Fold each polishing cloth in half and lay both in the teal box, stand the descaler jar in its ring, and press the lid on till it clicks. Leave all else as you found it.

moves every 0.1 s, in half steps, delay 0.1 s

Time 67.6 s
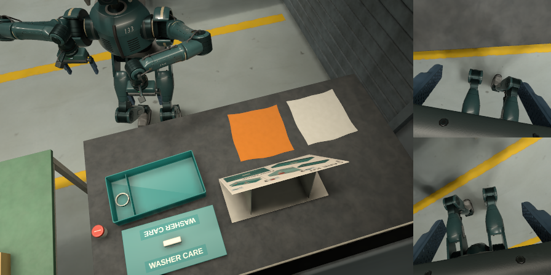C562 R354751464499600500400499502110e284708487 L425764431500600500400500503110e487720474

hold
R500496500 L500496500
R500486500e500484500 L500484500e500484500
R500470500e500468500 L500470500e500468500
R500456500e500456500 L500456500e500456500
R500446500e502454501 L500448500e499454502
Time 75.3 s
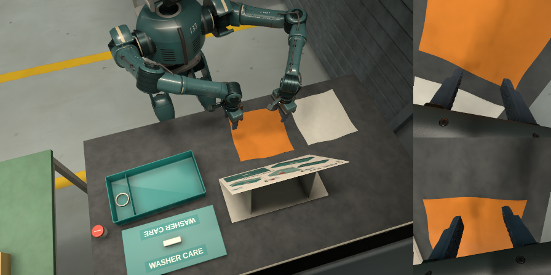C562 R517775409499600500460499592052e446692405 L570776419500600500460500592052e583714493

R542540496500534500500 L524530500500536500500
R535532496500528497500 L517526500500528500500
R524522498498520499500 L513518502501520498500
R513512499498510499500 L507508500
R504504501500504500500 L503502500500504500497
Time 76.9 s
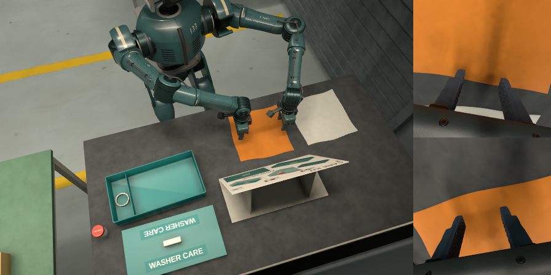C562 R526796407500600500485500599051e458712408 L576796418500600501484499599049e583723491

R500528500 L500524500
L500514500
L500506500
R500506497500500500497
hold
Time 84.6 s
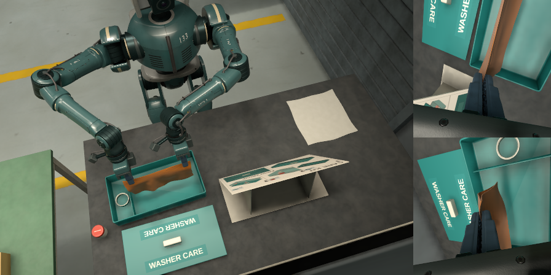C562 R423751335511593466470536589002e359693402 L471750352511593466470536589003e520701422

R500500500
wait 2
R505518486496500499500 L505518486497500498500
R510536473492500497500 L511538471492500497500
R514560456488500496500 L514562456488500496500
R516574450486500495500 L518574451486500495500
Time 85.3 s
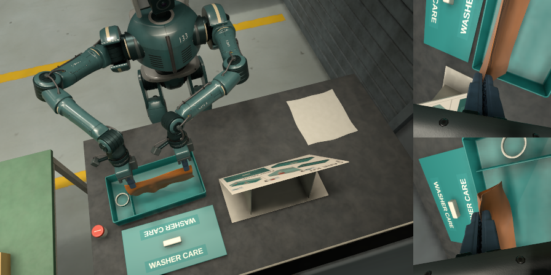C562 R424756332512592463471539587002e360694400 L472755348513592463471539587003e519703422

R512580462490500497500 L514580463491502496500
R506576482494500498500 L507576480494502498500
R498568503500500500500 L500568503500500500500e500530497
R492560521504500501500 L492560521504500501500e504522501
R487550535509500501500 L489552536509500504500e508520499
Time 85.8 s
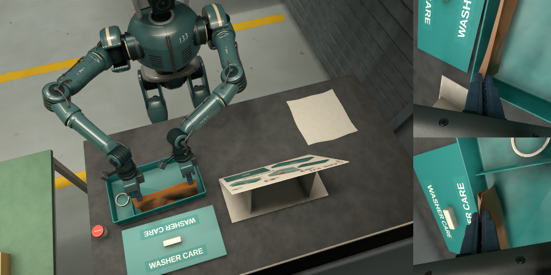C562 R426775326514590458471544585002e364703396 L474774342514590459472544585003e518713420

R486546544512500504500 L488546543512500504500e513518502
R486542547514500505500 L486542547512500504500e509512501
R485544548514500505500 L485542548512500504500
R483542547512500504500e481520506 L485540548514500505500
R483542547514500505500e481518506 L485540548514500505500
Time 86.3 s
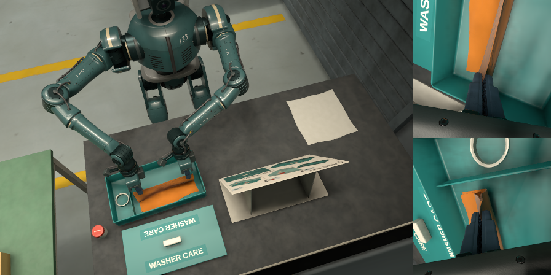C562 R422786338511594468470534589002e361707397 L470786354511594468471534589003e520718420

R484542546514500505500 L486544547515500503500
R484542546514500505500 L487544545513500502500
R487536542512500504500 L487538542512500504500
R489532536510500503500 L489530536510498503500
R493518520 L494518523
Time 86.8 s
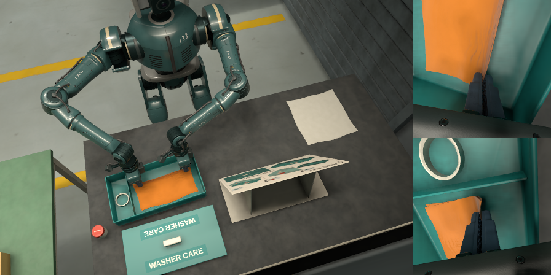C562 R418797349507597479469522592002e358711397 L467796365507597478469523592003e521723420

hold
R499500502
hold
hold
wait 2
R500500500500502500509 L502498501500500500509
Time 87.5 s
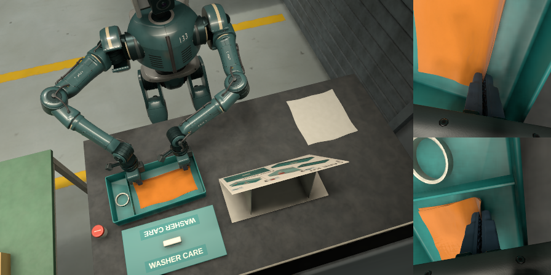C562 R418798351507598480469521593002e357712398 L466798367507598480469521593003e521724420

R499498502500500500519 L500498503500500500519
R499496504 L499496504
R499494504 L498496503
R499494502 L499494502
R500490500 L499490502
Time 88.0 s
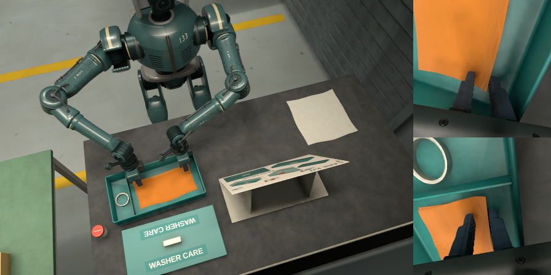C562 R417798352507598480469521593021e357711398 L466797368507598480469521593022e522724420

R501476498 L500474500
R500458500 L498460499
R500440500500500500503 L498442499500500500503
R500428500500500500511 L500428500500500500511
R501416498e493462513 L501414498
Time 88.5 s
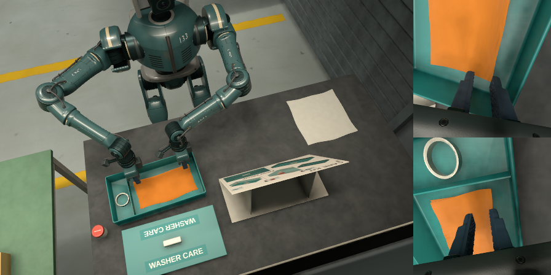C562 R417788351507598480469521593027e355708400 L466787368507598480469521593028e523720421

R502408497500500500513 L502408497500500500512
R502404494 L502404494e501448506
R501408496502500501509 L502408494500500500509e498448506
R500426497 L501426496
R502448497 L500450497
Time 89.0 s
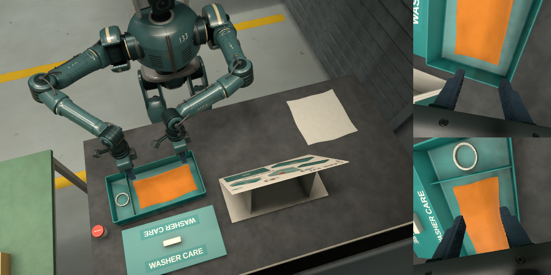C562 R418764351507598481469521593050e353699403 L466764367507598480469521593050e524707422

R500476497 L500476497
L498492499
R500500500 L500500500
hold
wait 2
R500480500
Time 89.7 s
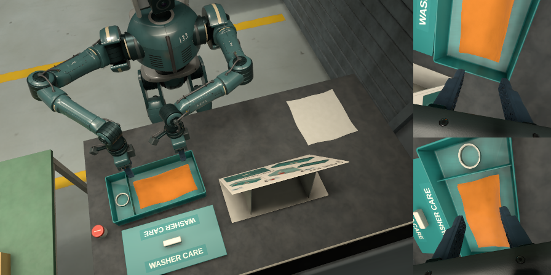C562 R418759350507598481469520593050e353697404 L466759367507598480469521593050e523704422

R500460500
R500450500
R500456500
R501472498 L500500500
R500490500
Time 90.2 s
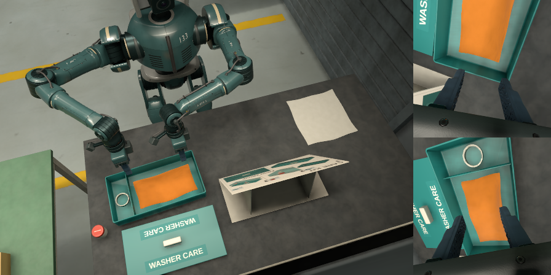C562 R418751350507598481469520593050e353694405 L466759367507598480469521593050e523704422

hold
hold
B501502503
B503506512
B507512524
B510519537
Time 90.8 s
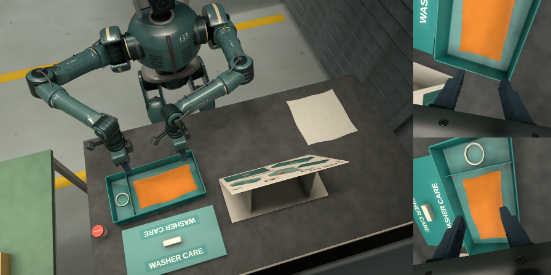C562 R420749350507598481468520592050e355694403 L468759367507598480468521592050e525704423

B513526548
B516531558
B518534566
B518536570
B518538572
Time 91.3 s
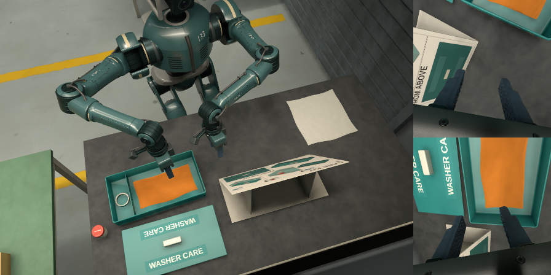C562 R461749345510598483451520585050e388694386 L506759370511598482452521585050e551704436

B519538572
B518536569
B517533564
B515529556
B512524546
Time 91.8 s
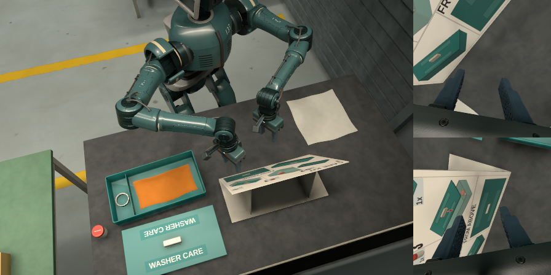C562 R519749351514598486432520570050e438694372 L556759386515598485432521570050e583704461

B509518535
B506511522
B503504510
hold
hold
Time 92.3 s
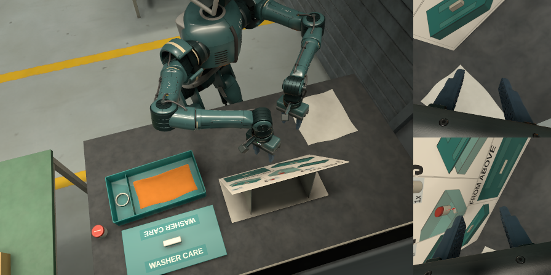C562 R544749358515598487424520562050e461694370 L576759397516598486425521562050e595704475

hold
hold
R512508514502504501500 L516506509502504501500
R525516530502508501500 L533510519502508501500
R546526553503514502500 L555518533503514502500
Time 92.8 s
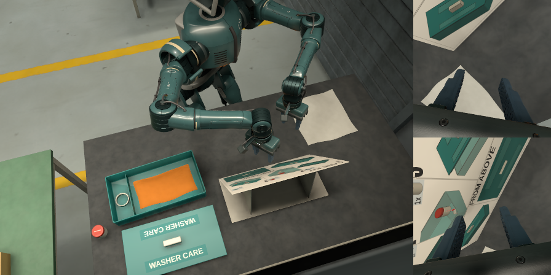C562 R544750359515598487425520563050e461694370 L577759398516598487425521563050e596705475

R557530568505518504500 L570522543505518504500
R562536574508520503500 L579526547506520505500
R564536576506520502500e584494514 L581526548506520505500e540514554
R564538576506520502500e586494520 L579526547508520503500
R563536577505520504500 L581524548506522502500
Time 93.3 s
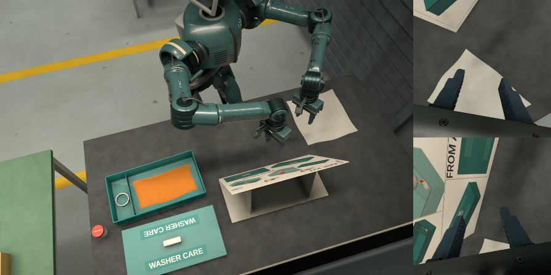C562 R558758375511599489435515574050e478693372 L594765408511599489435516575050e606709488

R564536576508522503500 L581526548506520502500
R564536576508522503500 L582526547505520504500
R564536576506520502500 L582526547506520505500
R564536576505520504500 L581526548508520503500e516512536
R565536577506520502500 L581526548506522502500e514510532
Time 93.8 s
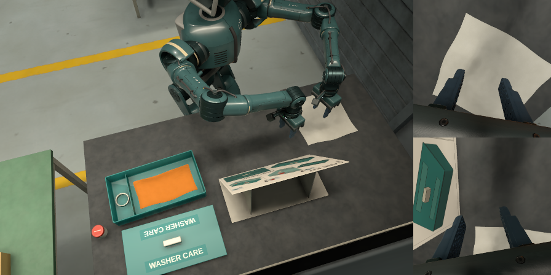C562 R574767395506600493450509586050e501695379 L615772421506600492450510586050e613714500

R564538578506520502500 L581524548505522504500e511512535
R563538577506520502500 L581526548505520504500e510516524
R564536576505520504500 L581524548506520502500
R563534573506520502500 L579524547506520502500
R560534570506520502500 L576524545506520502500
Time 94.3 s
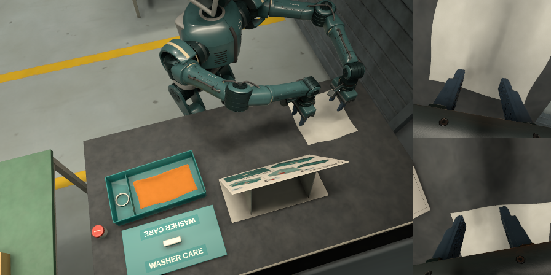C562 R591777415502600496467504594050e521703394 L636778434502600496467504594050e616717508

R546526556506516502500 L561520534506516502500
R532518541503510502500 L541512525503510502500
R516510519 L521506512502506501500
R505504506
hold
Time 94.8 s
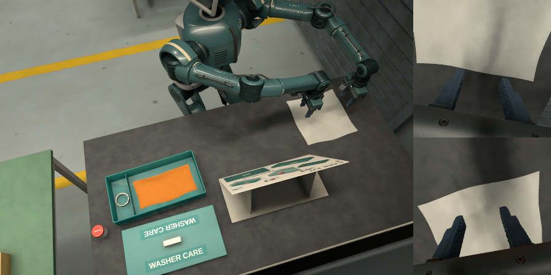C562 R601783428499600500478500598050e532711407 L649782442499600500478500598050e616721509

hold
hold
hold
L498500499
R500500497
R501500498500502500500
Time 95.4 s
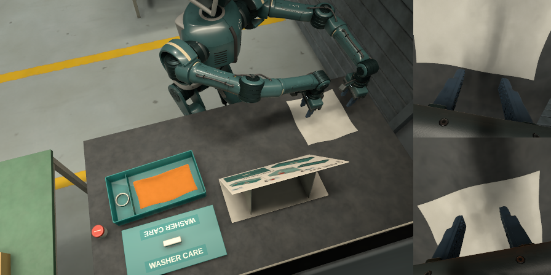C562 R601783428500600500478500597050e532711407 L650782442500600500478500598050e616721509

hold
hold
R500514497 L501514498
R501532496 L501532496
R502554494500498500500 L502554494
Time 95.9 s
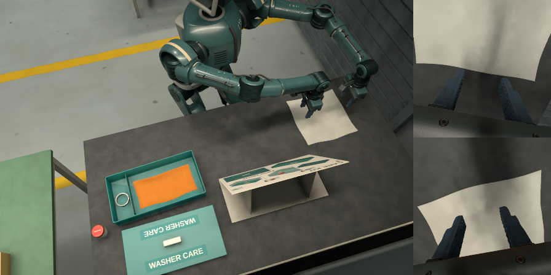C562 R601785427500600500479500598050e532711407 L650784441500600500478500598050e616721508

R502564494 L503564492500498500500e492524484
R500564493 L502564494
R500556493 L501556496
R501542496 L500544497
R501528498 L501528498
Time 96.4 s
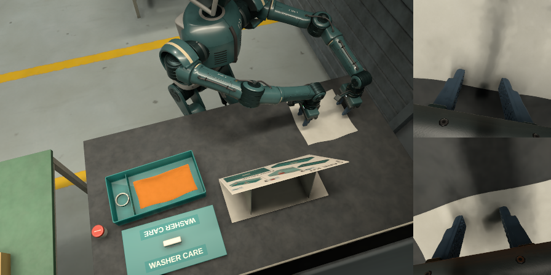C562 R602798426499600500478500598050e533720408 L650798440499600500478500597050e614728504

R500514500 L500514500
hold
hold
R500506500500498500490 L500506500500500500490
R500506500500496500490 L500504500500498500490
R500504500500496500490 L500504500502496501490
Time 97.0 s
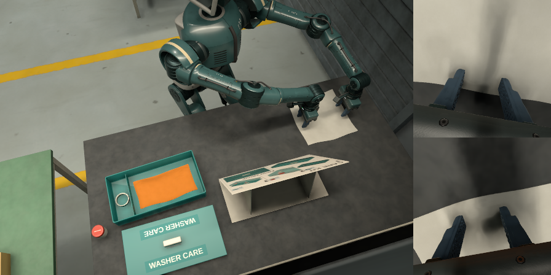C562 R602802425500600499478501597049e533722409 L650801440500600499477501597046e614730504

R500504500502496501490 L500504500502496501490
R500504500500496500490 L500504500500496500490
R500504500500496500490 L500504503500496500490
R499504502500496500490 L500504503500496500490
R500504500500498500490 L502504501502496501490
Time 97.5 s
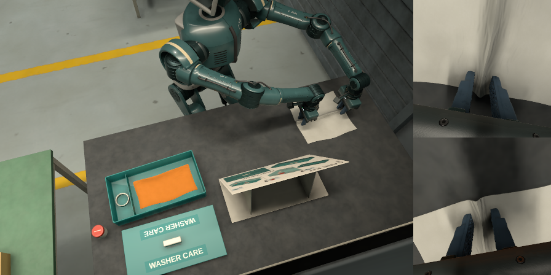C562 R602801426500600499474501597022e533722409 L650801440500600499474501597022e614730504

R500504500500498500490 L502504501502498501491
R500506500502496501493 L500504500500498500494
R500504500502496501494 L500504503500496500500
R500504500500496500500 L500504503500496500495
L500504503502496501500
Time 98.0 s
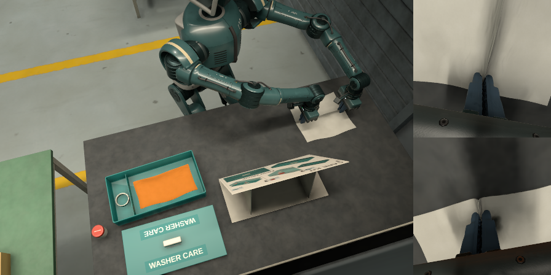C562 R602802425500600500471500596002e533723409 L650801440500600499472501596003e614730504

R500504500500498500500
R500502500 L500500500502500501500
R500496500500502500500 L500496503500504500500
R500484500500504500500 L502484501
R500474500 L502474501
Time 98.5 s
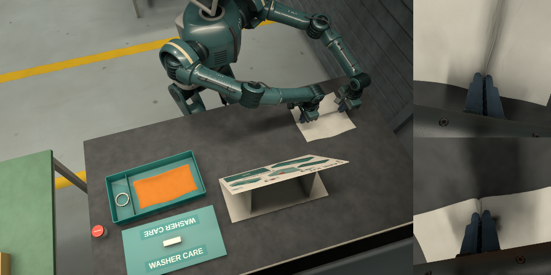C562 R602801425500600500471500596002e533722408 L650801440500600500471500596002e614730504

R500480500 L500478500
R500492500 L500492500
hold
hold
hold
R500480500 L500480500
